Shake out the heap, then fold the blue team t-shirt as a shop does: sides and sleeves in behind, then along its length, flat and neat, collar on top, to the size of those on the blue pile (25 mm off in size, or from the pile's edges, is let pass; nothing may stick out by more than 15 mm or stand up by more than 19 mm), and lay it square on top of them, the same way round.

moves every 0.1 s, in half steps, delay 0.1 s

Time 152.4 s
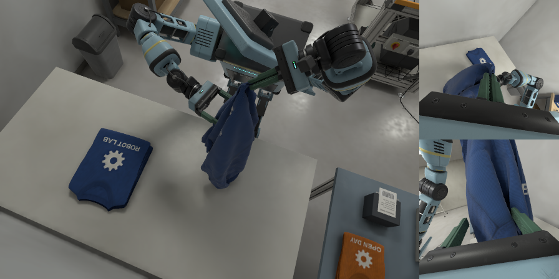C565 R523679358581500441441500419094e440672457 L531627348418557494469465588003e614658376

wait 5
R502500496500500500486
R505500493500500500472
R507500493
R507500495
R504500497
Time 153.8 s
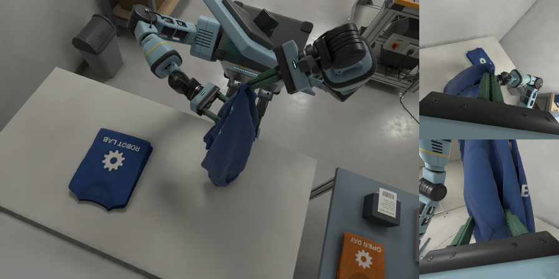C565 R525679356581500441441500419066e440672455 L530627348418557494469465588003e614658376

R500500500500500500490
R500500500500500500490
hold
R500500500500500500503
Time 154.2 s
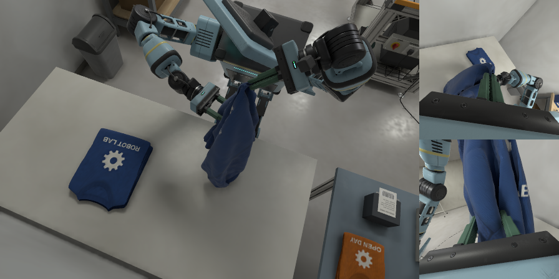C565 R525679356581500441441500419046e440672455 L530627348418557494469465588003e614658376

R500500500500500500490
R500500500500500500490
R500500500500500500490
R500500500500500500491
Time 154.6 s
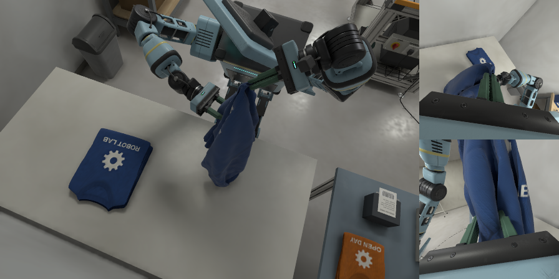C565 R525679356581500441441500419039e440672455 L530627348418557494469465588003e614658376

hold
R500500500500500500503
R500500500500500500490
R500500500500500500490
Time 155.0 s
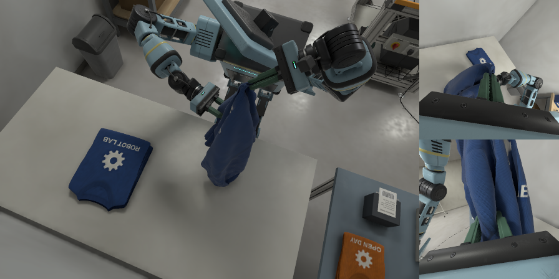C565 R525679356581500441441500419033e440672455 L530627348418557494469465588003e614658376

R500500500500500500490
R500500500500500500490
hold
R500500500500500500503
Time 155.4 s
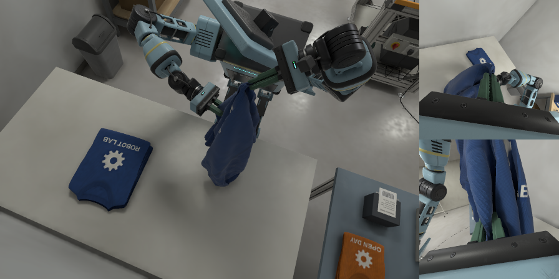C565 R525679356581500441441500419013e440672455 L530627348418557494469465588003e614658376

R500500500500500500493
R500500500500500500493
R500500500500500500493
R500500500500500500495
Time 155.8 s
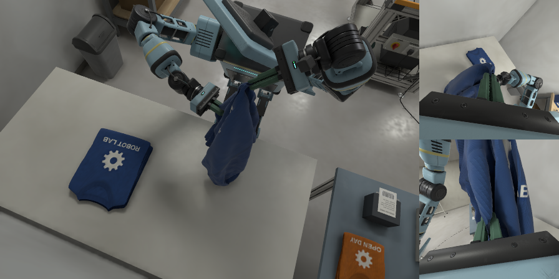C565 R524679356581500441441500419003e440672455 L530627348418557494469465588003e614658376

hold
hold
hold
hold
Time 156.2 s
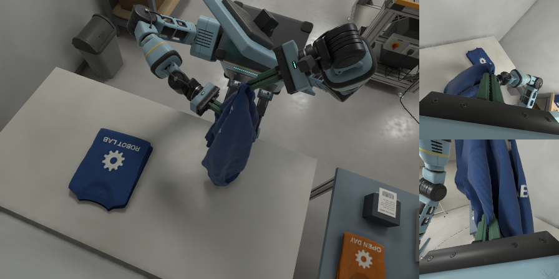C565 R524679356581500441441500419002e440672455 L530627348418557494469465588003e614658376

hold
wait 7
R488468503500502500500 L508490497494500503500
R477438505500506500500 L517482494489502509500
R473422507500508502500 L521478494486502512500
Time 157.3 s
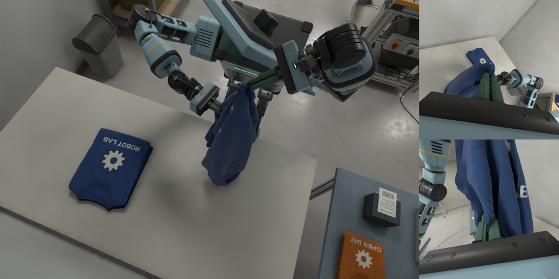C565 R523677356580500440440500420002e441670456 L531626347417556493470466589003e614658376

R473424505502508502500 L521480494486502512500
R471426503502508500500 L519480492487504510500
R471426503500510500500 L517480492487504510500
R471426505500510500500 L517480494486502512500
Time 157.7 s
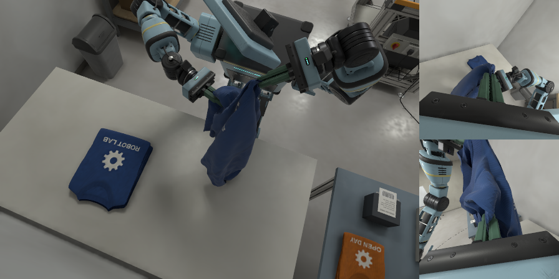C565 R518660358577501436436500423002e447659465 L535622346413548490474473593003e620659374

R473426505502508502500e523472527 L519480494486502512500
R475424505502508502500e516480518 L521480494486502512500
R473426503500508500500e514484516 L519480492486502512500
R471428505500508500500e515486512 L517480492487504510500
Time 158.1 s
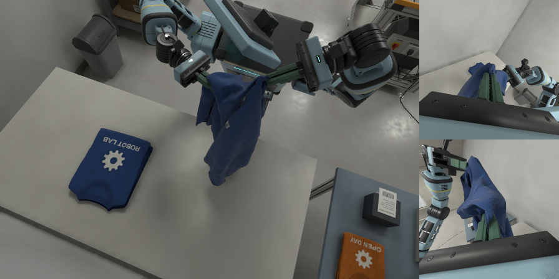C565 R512644359573503432432500427002e452653470 L539617345409539487478480595003e626661372

R471428505500510500500e515488508 L519480494487504510500
R473424505500510500500e516486504 L519480496486502512500
R473424505500508500500e516488498 L519480494486502512500
R473426505502508500500e515488492 L519478492486502512500
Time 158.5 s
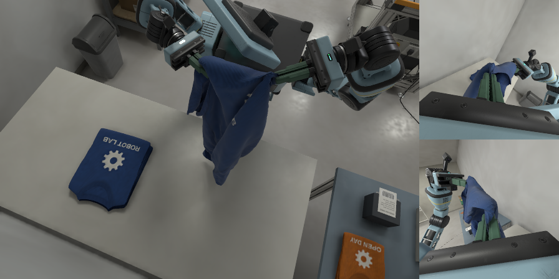C565 R506628360569503427427500431002e455650472 L543613343406530485481488598003e630663370

R473426505502508502500e510496483 L519480492487502510500
R473424505500508502500e499504472 L521480494487504510500
R475432503500508500500e491514461 L519482494489504511500
R484458500e491512471 L510488497493502507500
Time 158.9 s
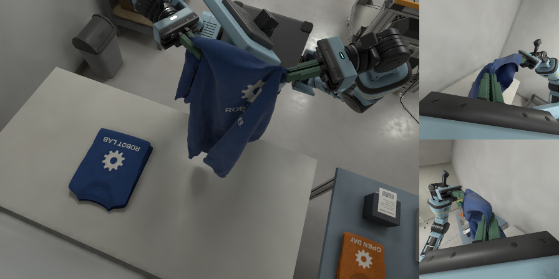C565 R500612361565505424424500435002e457649469 L548609342403520485484497599003e633665369

R490486499e496506487 L504496499
hold
hold
hold
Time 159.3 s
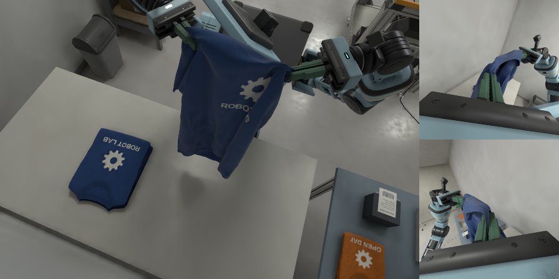C565 R498607361563505423422500437002e456651465 L549607341403517485485500599003e634666369

hold
hold
hold
hold
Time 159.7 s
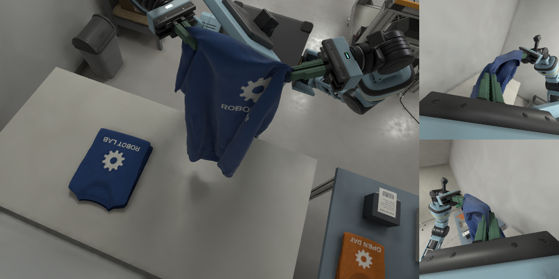C565 R498607361563505423422500437002e456651465 L549607341403517485485500599003e634666369

hold
hold
hold
hold
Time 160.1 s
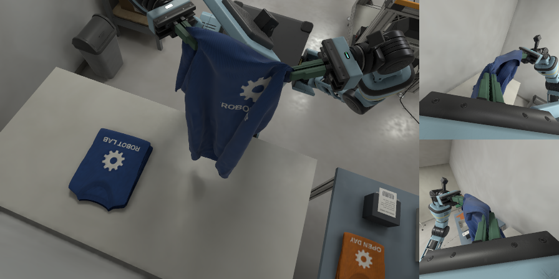C565 R498607361563505423422500437002e456651465 L549607341403517485485500599003e634666369

hold
hold
hold
hold
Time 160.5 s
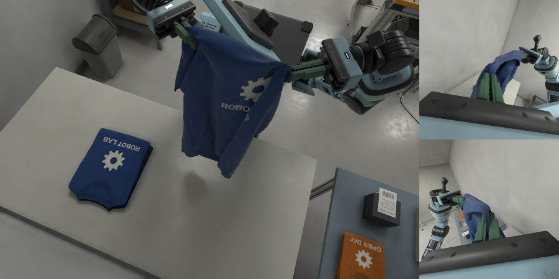C565 R498607361563505423422500437002e456651465 L549607341403517485485500599003e634666369

hold
hold
hold
hold
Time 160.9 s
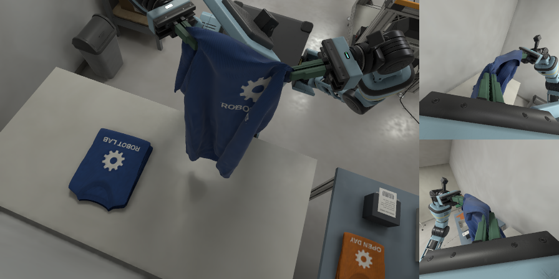C565 R498607361563505423422500437002e456651465 L549607341403517485485500599003e634666369

hold
hold
hold
hold
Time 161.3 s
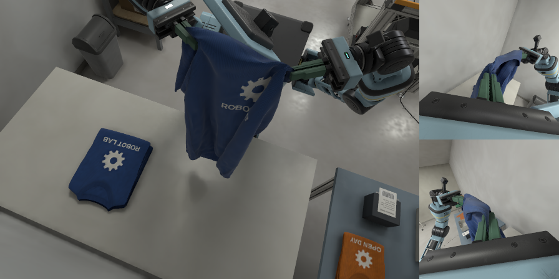C565 R498607361563505423422500437002e456651465 L549607341403517485485500599003e634666369

hold
hold
hold
hold
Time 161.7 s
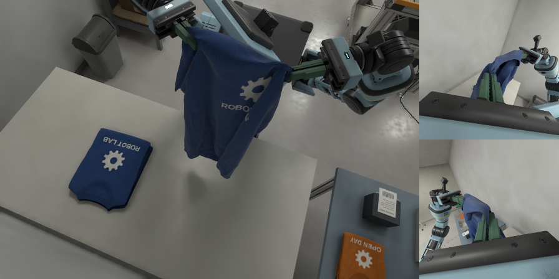C565 R498607361563505423422500437002e456651465 L549607341403517485485500599003e634666369

hold
hold
hold
hold
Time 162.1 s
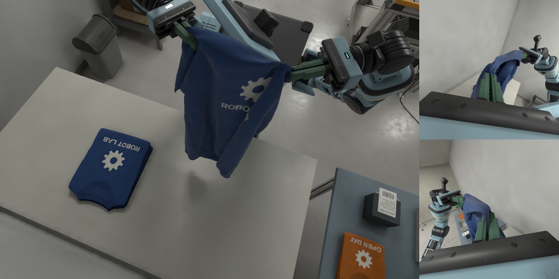C565 R498607361563505423422500437002e456651465 L549607341403517485485500599003e634666369

hold
R506540515 L506538515
R510578529 L510578529e573558477
R511596538 L516596534
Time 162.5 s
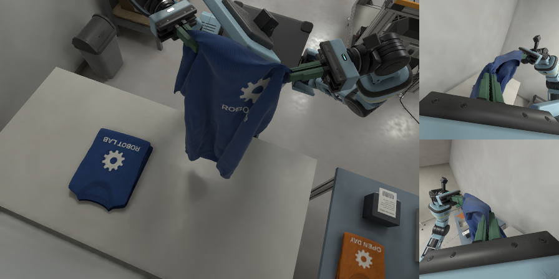C565 R499613363563505422422500437002e455652467 L550613343403517485485500599003e636668368

R509566527 L511566528
R498494500 L500496500
R489432474 L491434475
R486410464 L486410464
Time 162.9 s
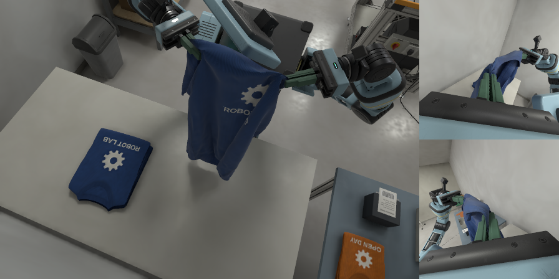C565 R500618366563505423422500437002e448656474 L551619346403517485485500599003e646676365

R489430472 L489430472
R495464489 L496466487
R499510506498502498500 L506512503
R507554521 L512556520
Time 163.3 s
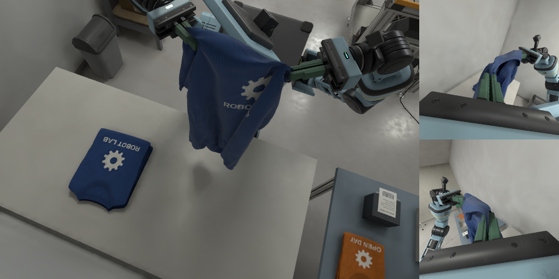C565 R498608361563505423423500437002e457651465 L549608342403517486485500599003e634665369

R510584531 L514584530
R512590536 L514590534
R504538517 L506540517
R494462487 L496466487
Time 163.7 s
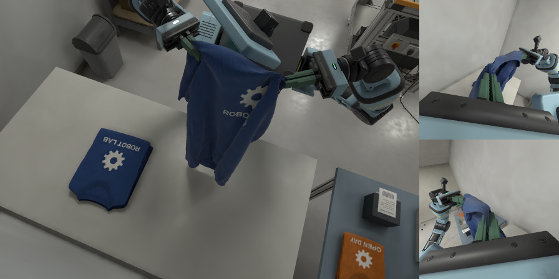C565 R500624367563504422422500437002e448656475 L551624347403517485484500599003e646677365

R488418468 L490418469
R486414466 L488414464
R490442481 L493444479
R497476496 L499478492
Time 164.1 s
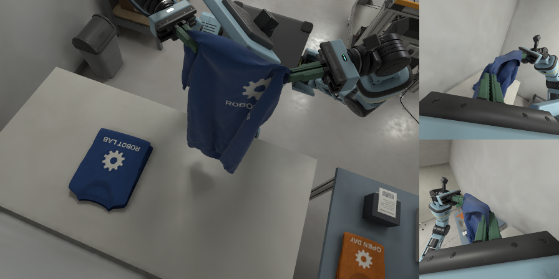C565 R498608361563505423423500437002e455652467 L549608342403518486485500599003e636668368

R498496500
hold
hold
hold
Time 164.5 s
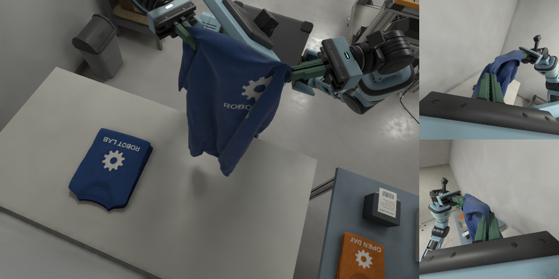C565 R498607361563505422422500437002e457651465 L549607341403517485485500599003e634666369

hold
hold
hold
hold
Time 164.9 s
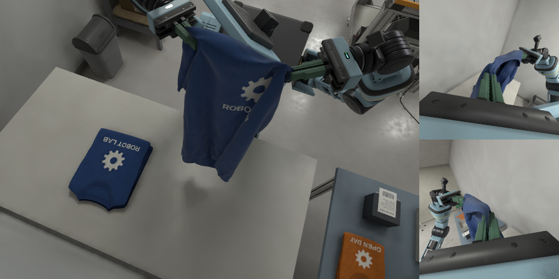C565 R498607361563505422422500437002e456651465 L549607341403517485485500599003e634666369

hold
hold
hold
hold
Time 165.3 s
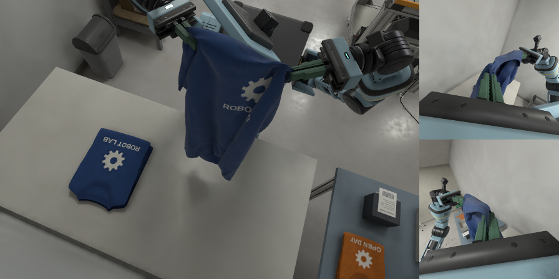C565 R498607361563505422422500437002e456651465 L549607341403517485485500599003e634666369

hold
hold
hold
hold
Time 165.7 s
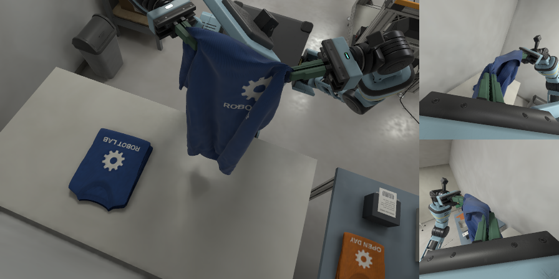C565 R498607361563505422422500437002e456651465 L549607341403517485485500599003e634666369

hold
hold
hold
hold
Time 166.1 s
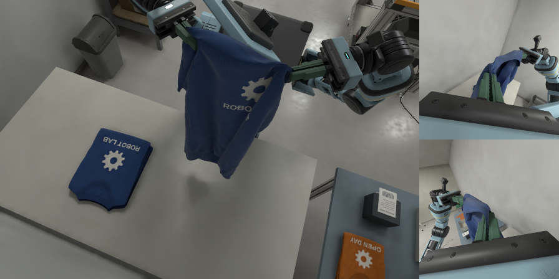C565 R498607361563505422422500437002e456651465 L549607341403517485485500599003e634666369

hold
hold
hold
hold
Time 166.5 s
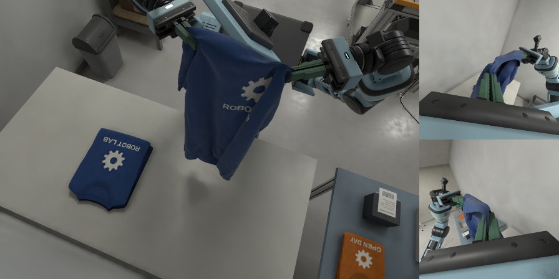C565 R498607361563505422422500437002e456651465 L549607341403517485485500599003e634666369

hold
hold
hold
hold
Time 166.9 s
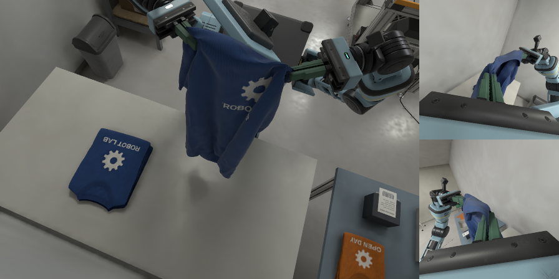C565 R498607361563505422422500437002e456651465 L549607341403517485485500599003e634666369

hold
hold
hold
hold
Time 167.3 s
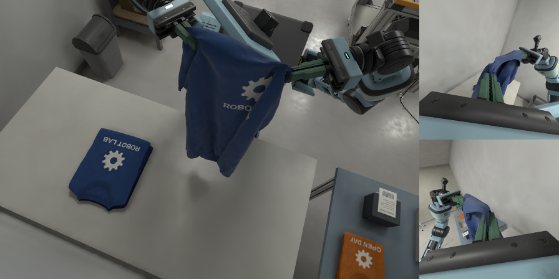C565 R498607361563505422422500437002e456651465 L549607341403517485485500599003e634666369

hold
hold
hold
hold
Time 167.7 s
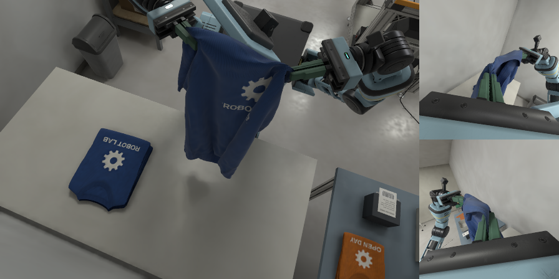C565 R498607361563505422422500437002e456651465 L549607341403517485485500599003e634666369

hold
hold
hold
hold
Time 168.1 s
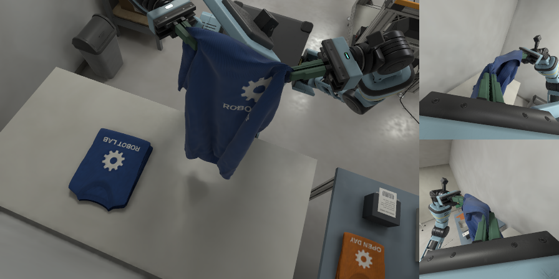C565 R498607361563505422422500437002e456651465 L549607341403517485485500599003e634666369

hold
hold
hold
hold
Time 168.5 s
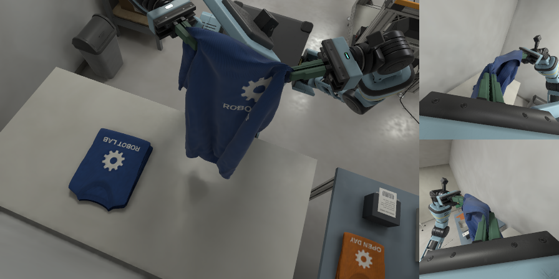C565 R498607361563505422422500437002e456651465 L549607341403517485485500599003e634666369

hold
hold
hold
hold
